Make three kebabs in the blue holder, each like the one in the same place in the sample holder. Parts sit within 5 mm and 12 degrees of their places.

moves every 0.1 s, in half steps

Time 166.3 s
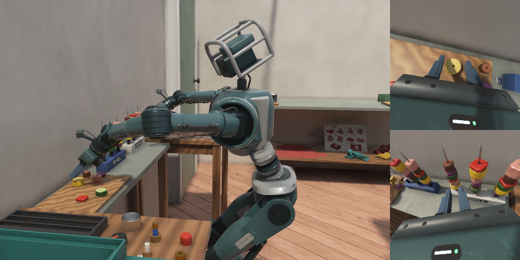C513 R435584693416550480478501597016e549559736 L388614562433573514519499598049e470552499

L500516502
L500532502
L500538502
L498530500e493508507
L500518500
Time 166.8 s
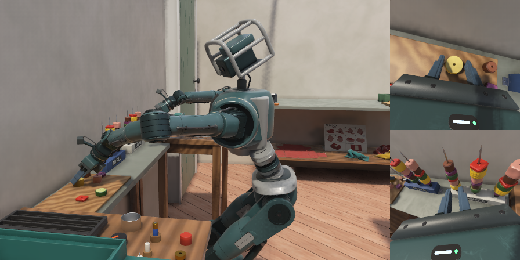C513 R435584693416550480478501597016e549559736 L388620563434573514519499598049e469555500

L500506500
hold
hold
L500500500500500500497
hold
L500500500500500500497
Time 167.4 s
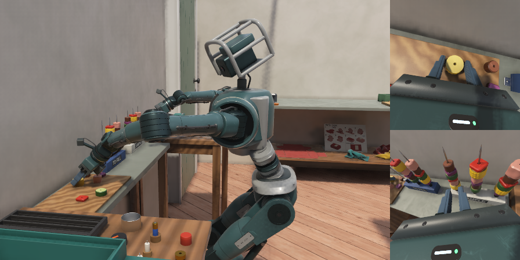C513 R435584693416550480478501597016e549559736 L388621563433573514519499598046e469555500

hold
L500500500500500500497
hold
L500500500500500500497
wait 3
L500478500
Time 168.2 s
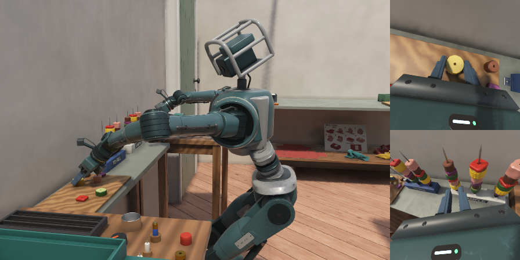C513 R435584693416550480478501597016e549559736 L388621563433573514519499598041e469555500

L502454502
L507434513
L515430528e504468502
L525424551e496460516
L533422570e489458529
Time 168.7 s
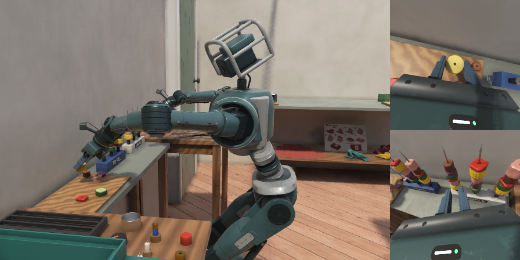C513 R435584693416550480478501597016e549559736 L390605568433573514519499598041e469548501

L536426578e486458537
L538426580e486458541
L538426580e485456547
L540424581e487456551
L538426580e490454555
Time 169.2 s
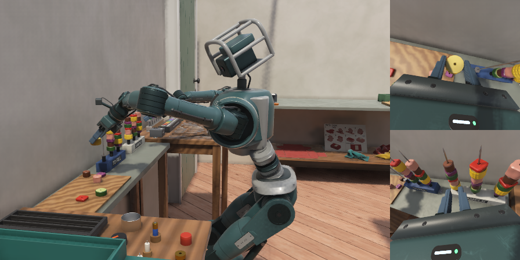C513 R435584693416550480478501597016e549559736 L400586589433573513519499598041e466536512

L538426578
L536430574
L533434568
L526448555
L518466538
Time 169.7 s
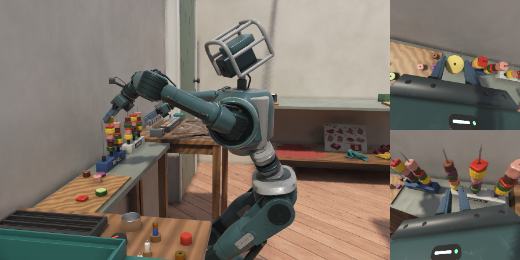C513 R435584693416550480478501597016e549559736 L409568607433573513519500598041e465526527

L512480523
L506486515
hold
hold
hold
hold
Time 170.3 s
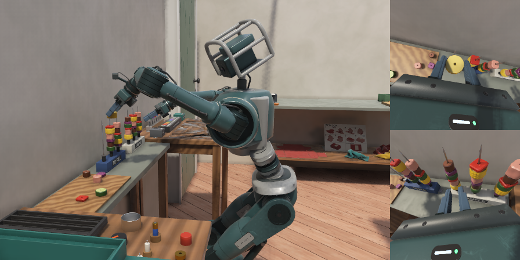C513 R435584693416550480478501597016e549559736 L411565610433573513519499598041e465525530

L500500500
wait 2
L486500503
L469502505
L457506508500502500500
L455506507
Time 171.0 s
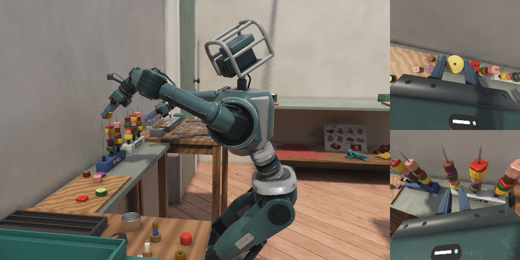C513 R435584693416550480478501597016e549559736 L404566612433573514520500598041e463526532

L463502506
L475502505
L486506503
L494510501e500498502
L498516500
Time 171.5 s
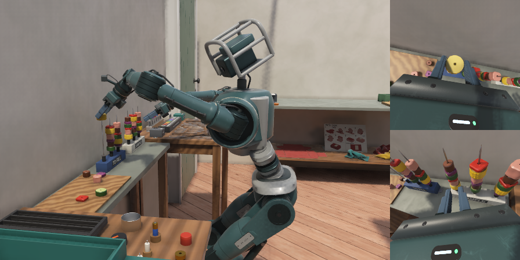C513 R435584693416550480478501597016e549559736 L399568613433573514520499598041e462528534

L502522500
L500538500
L500552500
L500570500
L500584500
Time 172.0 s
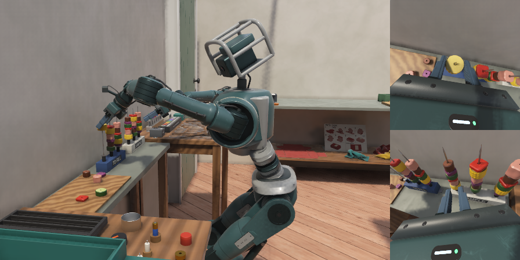C513 R435584693416550480478501597016e549559736 L400581613433573514520499598041e460532534

L500594500500498500500
L500592498e487536505
L502586500e489534505
L500572500e489532505
L500552500e491526505
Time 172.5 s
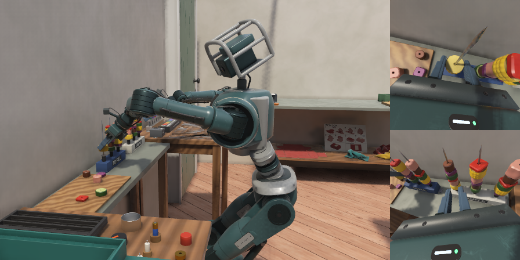C513 R435584693416550480478501597016e549559736 L400603612433573513519499598041e457542535

L500534500e496516504
L500518500
L500504500500500502500
hold
hold
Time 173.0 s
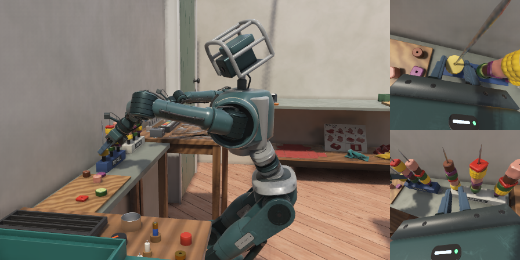C513 R435584693416550480478501597016e549559736 L400606613433573514519499598041e456544535

L500500500500500500509
hold
hold
hold
L504500498
L525498495
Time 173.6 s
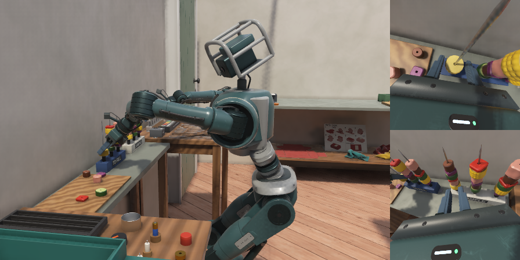C513 R435584693416550480478501597016e549559736 L401606612433573514519499598050e456544535

L547492491
L560486480
L558482466500498500500
L534474441500490500500e519476452
L504466420500482498500e524474442
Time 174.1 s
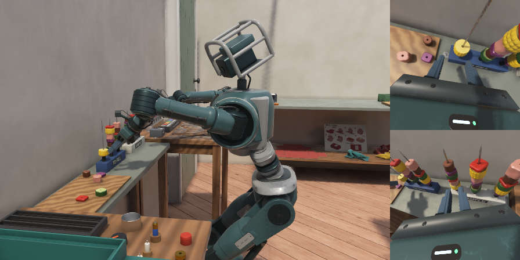C513 R435584693416550480478501597016e549559736 L413602605432573512517499599050e459540526

L482460400500478498500e529480431
L473462395500478498500e532490429
L474486405500478500500e526500444
L478518421500478500500
L482560442498478500500
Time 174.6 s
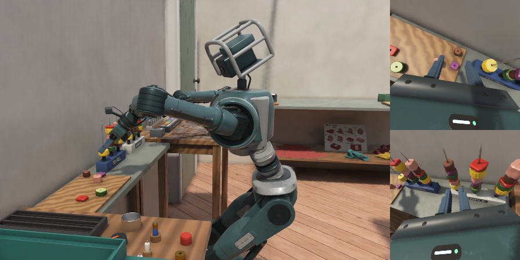C513 R435584693416550480478501597016e549559736 L407597581432573499497499600050e465539511

L487584454498478498500
L490578463500482500500
L490554465500486500500
L493530471500492500500e501510494
L494514481500496500500
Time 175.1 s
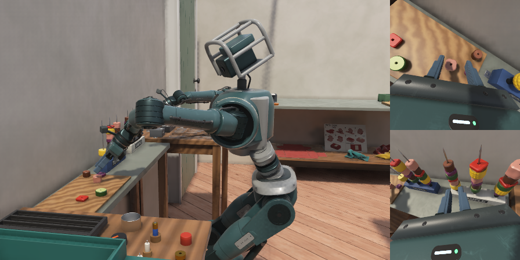C513 R435584693416550480478501597016e549559736 L404613571433574489483499599050e464546510

L497506490
hold
hold
hold
hold
L500514500500500500497
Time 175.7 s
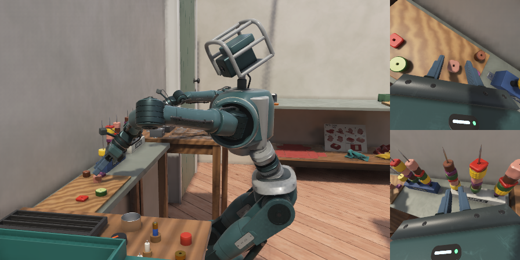C513 R435584693416550480478501597016e549559736 L404614569433573489482499598050e464547509

L500530500500502500500
L500536500
L500530500500502500497
L500518502
L500506502500500500497
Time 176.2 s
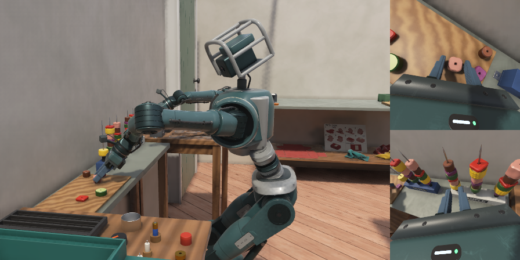C513 R435584693416550480478501597016e549559736 L404621569433574490484499599041e463550510

hold
L500500500500500500497
hold
L500500498500500500497
hold
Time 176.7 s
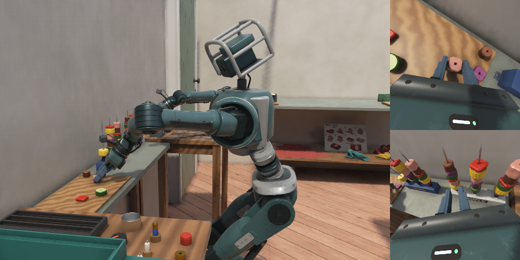C513 R435584693416550480478501597016e549559736 L404621569433574490484499599035e463550510

L500500500500500500497
hold
L500500500500500500497
hold
L500500500500500500497
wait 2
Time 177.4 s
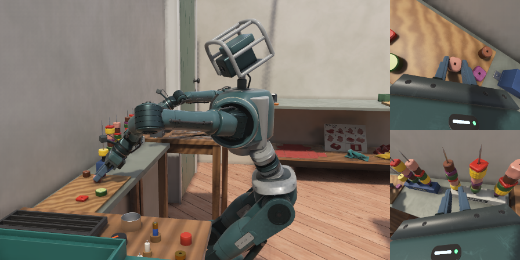C513 R435584693416550480478501597016e549559736 L404621569433574490484499599030e463550510

hold
hold
L500478500
L502454502e506474499
L503430514500504500500e508462501
L505422529500508500500e508460505
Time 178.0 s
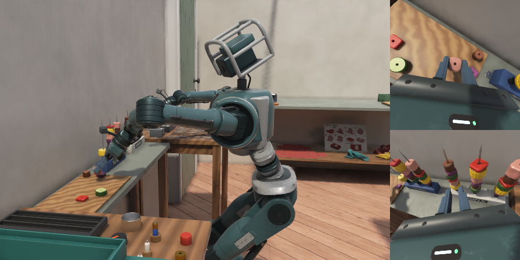C513 R435584693416550480478501597016e549559736 L404610571433574491485499599030e464546509

L509414551500512500500e502458518
L513412570500516500500e497458530
L514412582500520500500e496456536
L514412582500520500500e498458540
L514412580500520500500e500458540
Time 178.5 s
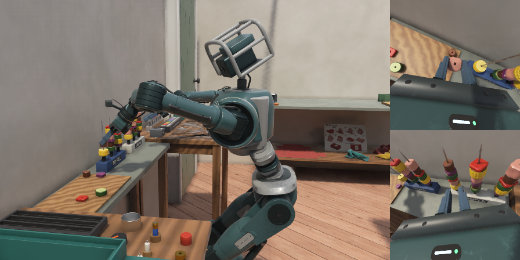C513 R435584693416550480478501597016e549559736 L407587590432573501501499600030e464535517

L516410580500522500500e502460542
L514414578500520500500e502462542
L513420572500518500500e502466542
L510436557500514500500e502474534
L508456541502510500500e503482524
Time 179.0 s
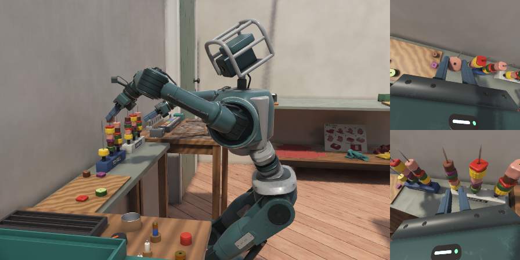C513 R435584693416550480478501597016e549559736 L411568608433573511516500599030e465525527

L505474527502508500500
L503482514
L501492506
hold
hold
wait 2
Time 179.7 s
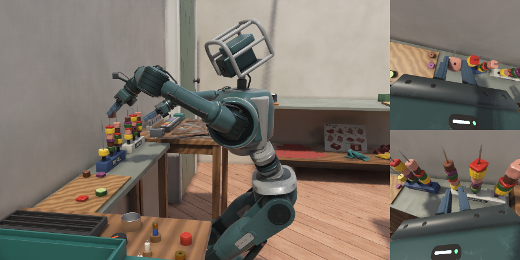C513 R435584693416550480478501597016e549559736 L411565610433573514519499598030e465524530

L486502503
L469502505498502502500
L455504507
L453504509500500500500
L461504506
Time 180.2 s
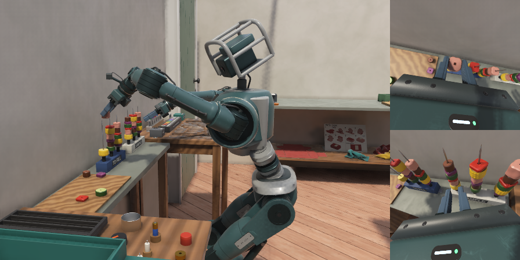C513 R435584693416550480478501597016e549559736 L403565612433573513519500598030e463526533

L474504503
L488506503
L496510502
L498516500
L500526500
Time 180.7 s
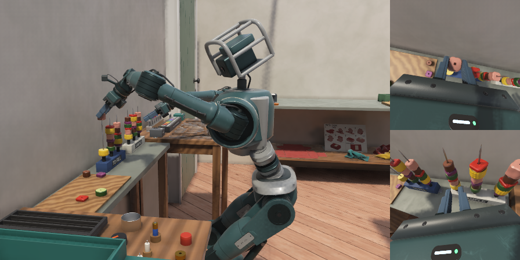C513 R435584693416550480478501597016e549559736 L399568613433573513519500598030e462528534

L500542500
L500558500
L500578500
L500592500
L500596500e488532503
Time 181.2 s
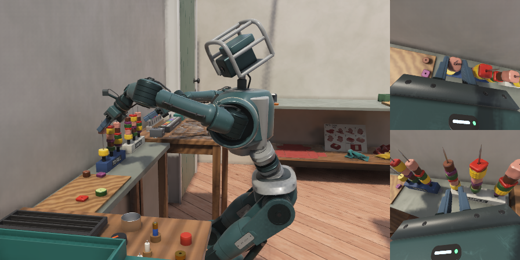C513 R435584693416550480478501597016e549559736 L400584613433573514519499598030e459535534

L500586498e489528505
L500562500e492526503
L500540500
L500520500
hold
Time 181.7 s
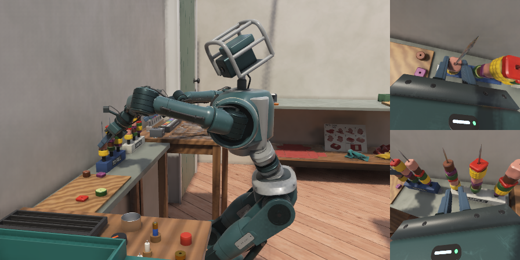C513 R435584693416550480478501597016e549559736 L400599612433573514519499598030e457541535

hold
hold
L500498500500500502510
hold
hold
hold
